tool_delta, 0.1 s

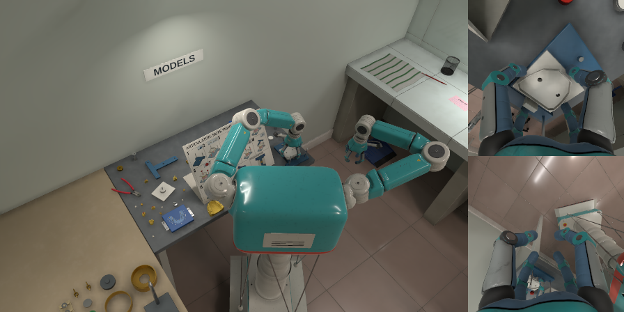R 574 1339 1123, 1 100 0, -86 0 -51, 40, tips 0 -27 123, 26 0 123, 0 26 123, -27 0 123. L 310 1447 1250, 0 100 1, -54 -1 84, 78, tips 0 47 123, 46 0 123, 0 -44 123, -46 0 123. Base. Camera 1474, 1 77 64, 100 -2 0

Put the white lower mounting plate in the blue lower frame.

R500500500500500500501i500500500m500500500r500500500 L500500503500500500485t500486498i472494494m500528493r527494494 B500500500
